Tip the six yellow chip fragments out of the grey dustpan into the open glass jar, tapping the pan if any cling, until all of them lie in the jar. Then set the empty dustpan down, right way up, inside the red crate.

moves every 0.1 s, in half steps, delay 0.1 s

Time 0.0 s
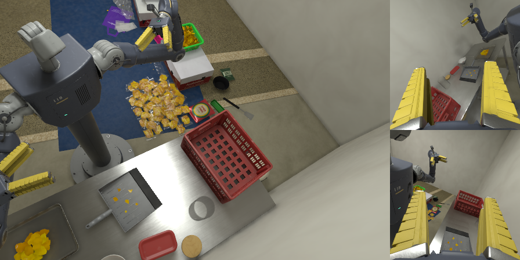C564 R416693306572507569568479430110e354773253 L491698431477507403413543523110e520778504

hold
R504510498497500503500
R514526496495502509500
R527548489493504515500
R537572483490506522500
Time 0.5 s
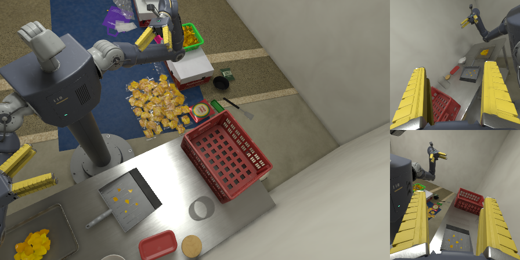C564 R418697305573511568569480430110e353773254 L491698431477507403413543523110e520778504

R543590478487506528500
R544600474486508530500e461498504
R543604473486510530500e462500505
R541606471487512528500e462500505
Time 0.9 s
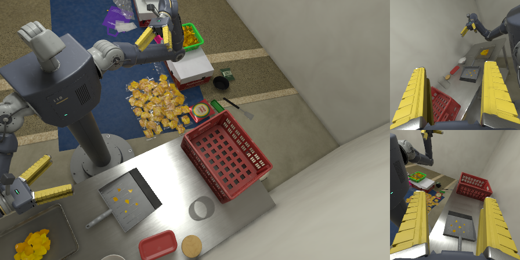C564 R427716300571531563569487428110e345774255 L491698431477507403413543523110e520778504

R537606471489512527500e464500507
R535606469490512525460e468504508
R531606468491510524460e472506509
R528606469491510521460e474510510
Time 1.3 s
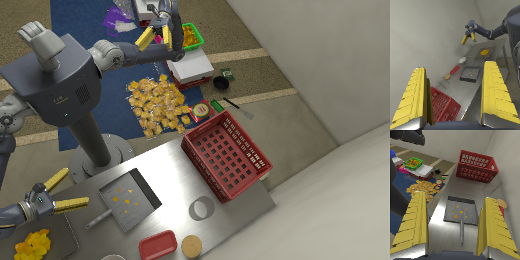C564 R434738294569548555565495424110e338775256 L491698431477507403413543523110e520778504

R525606466493510518500e474516513
R522606466493508515500e477520515
R520608465494506513500
R518608465494504511500
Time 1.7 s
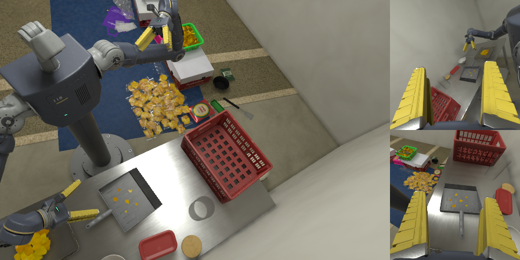C564 R439760287565558549561499421109e333778259 L491698431477507403413543523110e520778504

R516608464497502507460
R515606466496502505460
R514604467497500503464e492534522
R511596468499498502500
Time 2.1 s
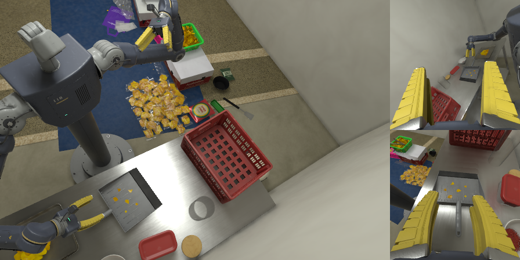C564 R443783280563562547560500420071e330784263 L491698431477507403413543523110e520778504

R509580473
R506556479498498499500
R503532490
hold
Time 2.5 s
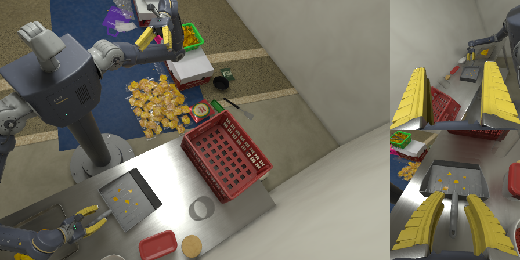C564 R444797275562562549562500421047e329789267 L491698431477507403413543523110e520778504

hold
hold
hold
R501500498
R503502500
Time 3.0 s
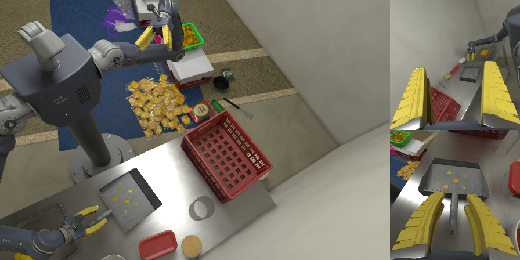C564 R444798275562562548562500421047e329789267 L491698431477507403413543523110e520778504

R506514502
R508530506
R512548510
R517558514
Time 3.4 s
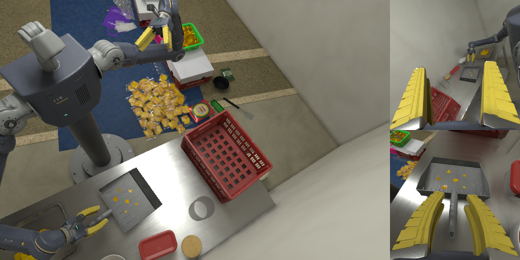C564 R445801275562562548562500421047e329791268 L491698431477507403413543523110e520778504

R517558514e512532520
R514554511499500502460e511530519
R509544508499500502460
R506532505500500500460
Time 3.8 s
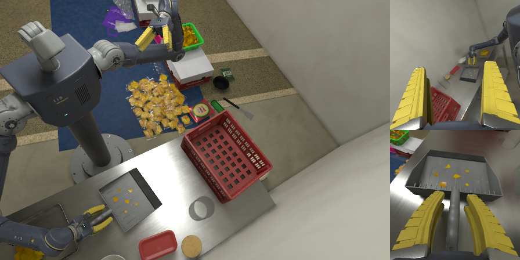C564 R449813278562562549562500421047e332797271 L491698431477507403413543523110e520778504

R503516503
R500506500500500500460
R498500499500500500466
hold
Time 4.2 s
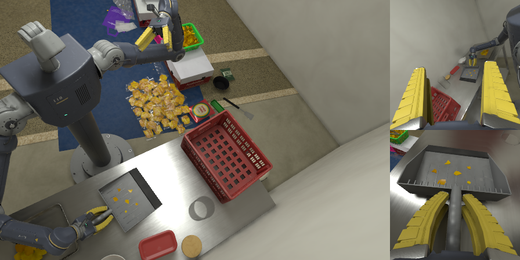C564 R450817278561562549562500422021e332799273 L491698431477507403413543523110e520778504

R500500500
hold
hold
R502502501501502498500
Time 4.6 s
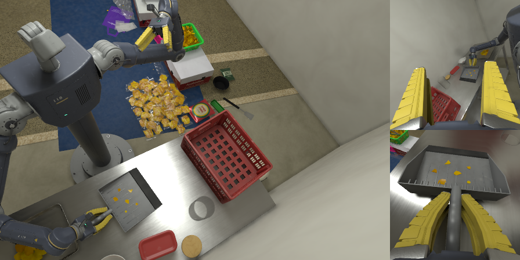C564 R449817278562562549562500422018e332799273 L491698431477507403413543523110e520778504

R500500503505502494500
R498492506510504488500
R498480506513506484500
R496462505514506483500
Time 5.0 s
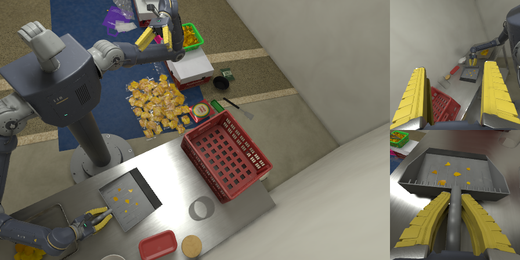C564 R449816279565557550561500421018e330800275 L491698431477507403413543523110e520778504

R496450505513504484500
R496452505507504488500
R499464504503502493500
R499482502
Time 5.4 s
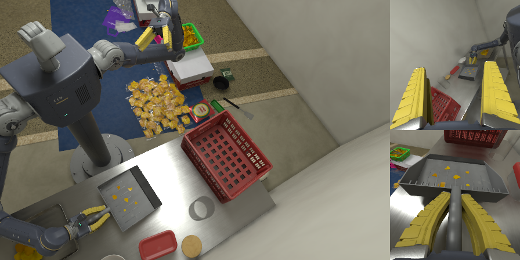C564 R448808280572547551558500418017e327802277 L491698431477507403413543523110e520778504

R500492500
hold
hold
R504484501503502497500
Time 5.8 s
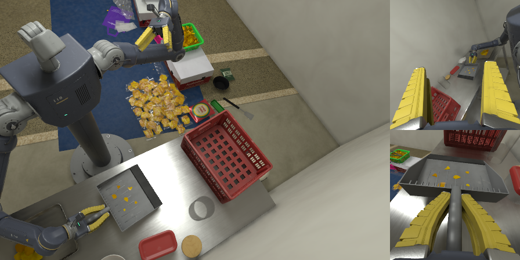C564 R448806280572546551558500418017e327802277 L491698431477507403413543523110e520778504

R507464503503504497500
R516440505501506498500e520496488
R525422507503508500500e534490481
R535410508510510503500e551486472
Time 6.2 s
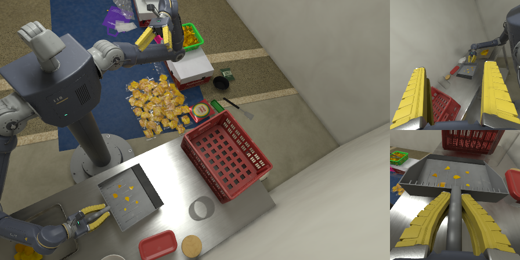C564 R450799280574546549556500417017e329801276 L491698431477507403413543523110e520778504

R543406507517510508500e566480466
R552406506522510510500e582478466
R559408507527512511500e590478468
R563416508531512512500e595482474
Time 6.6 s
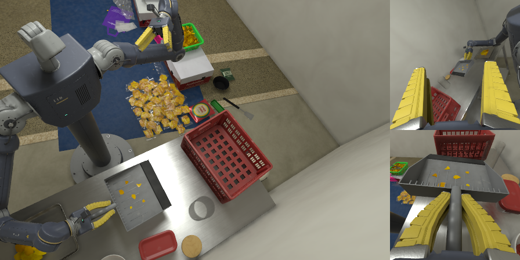C564 R459780282575546548549511413017e342797269 L491698431477507403413543523110e520778504

R569424507531514512500e598482481
R572432509532514511500e598486490
R575440512532516511500e597490498
R578450512531516510500e593496506
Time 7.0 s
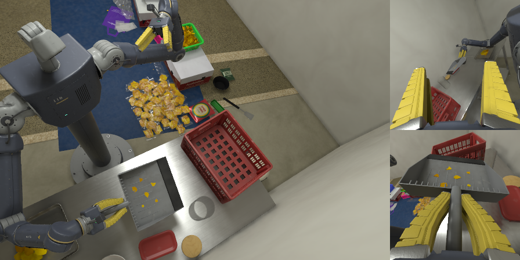C564 R473764283575543551538535414017e362792264 L491698431477507403413543523110e520778504

R580460513532516508500e590500513
R577470513531516507500e582504520
R571480514526514506500e571508524
R554488513519510502500e552510522
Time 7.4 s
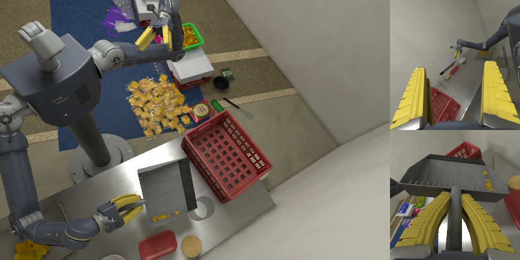C564 R489756286577538551525556421017e380791265 L491698431477507403413543523110e520778504

R535494508513508500500e533510516
R516498503
hold
hold
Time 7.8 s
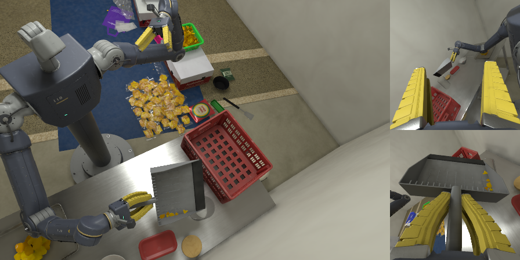C564 R498754287579535550518564426017e388792268 L491698431477507403413543523110e520778504

hold
R504486501500500503500
R511474506498502512500
R520462514495506519500
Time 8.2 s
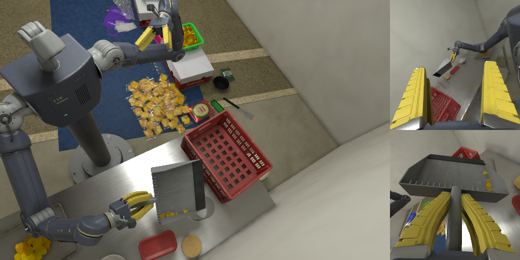C564 R498753288579537550517565426017e389791268 L491698431477507403413543523110e520778504

R528456523494508526500
R533456529495510529500
R538462533496512527500
R536470529498512522500
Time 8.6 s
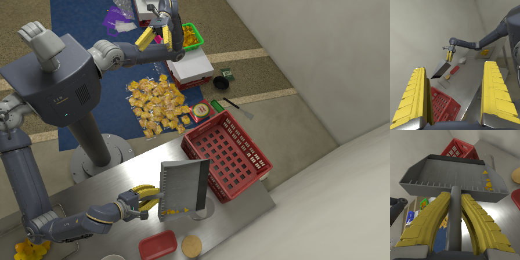C564 R504745292572555543499563422017e398775262 L491698431477507403413543523110e520778504

R531474525499510517500
R528478520499510514500
R529476518499510514500e546450509
R529476518499510514500e547448512
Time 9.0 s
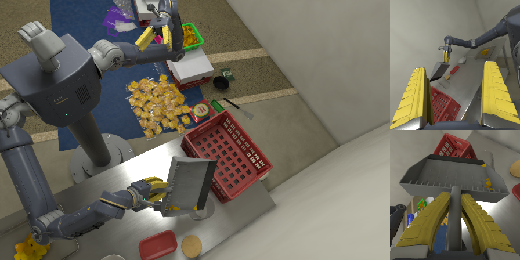C564 R511740297567565536483561422017e409761262 L491698431477507403413543523110e520778504

R530474517499508514500e546446514
R531472515500508516500
R533472514501508514500
R534474512500510513500
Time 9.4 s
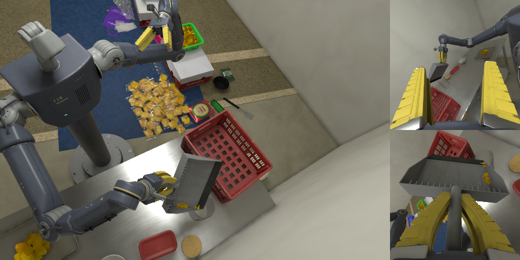C564 R518734301559574533471557423017e418749264 L491698431477507403413543523110e520778504

R534474512499508514500
R536472509500508516500
R538474507500506516500
R540474504502506517500
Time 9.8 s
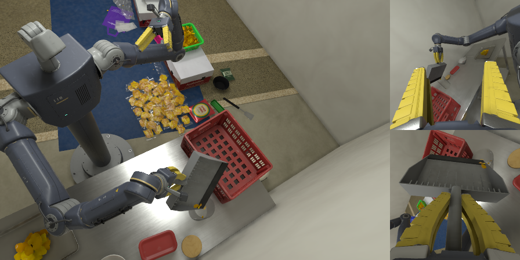C564 R525729303552580529460553426017e427736269 L491698431477507403413543523110e520778504

R542474503502506517500
R537478502501504514500
R527482499500502510500
R515488497499502504500
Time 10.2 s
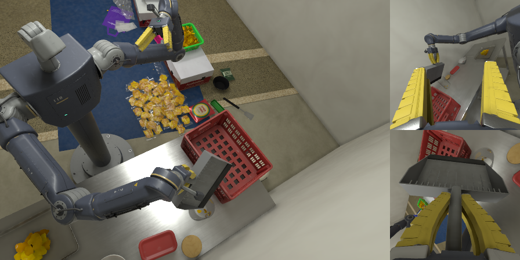C564 R533725303542586529451548427017e436723276 L491698431477507403413543523110e520778504

hold
hold
R500500500500500500500
hold
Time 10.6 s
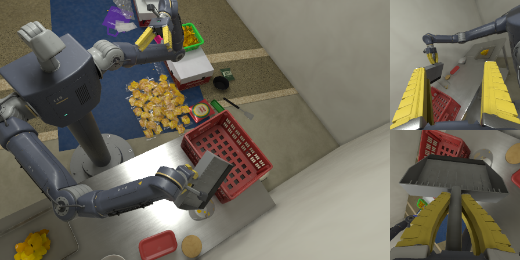C564 R534724303541587528450547428017e438719279 L491698431477507403413543523110e520778504

hold
R496490502497504497500
R491482505495512496500
R484478510492520494500
